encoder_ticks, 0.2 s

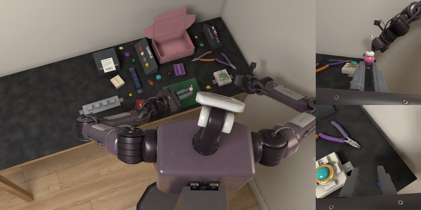R joints 66 56 -101 89 -18 -33 -70, 614 -311 66, 66 -7 -75, -11 -99 0, 32. L joints 36 43 -88 90 23 28 -130, 482 -15 142, 42 -91 4, -91 -42 0, 11. Torso joints 859. Base. Camera -279 158 1521, 45 -1 -90, 1 -100 2
2797,2690,898,3061,1839,1668,1253,32,2456,2540,1044,3067,2308,2368,569,11,859,0,0,2048

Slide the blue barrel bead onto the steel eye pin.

2797,2724,865,3091,1876,1655,1258,32,2455,2538,1044,3064,2309,2370,569,0,860,0,0,2048
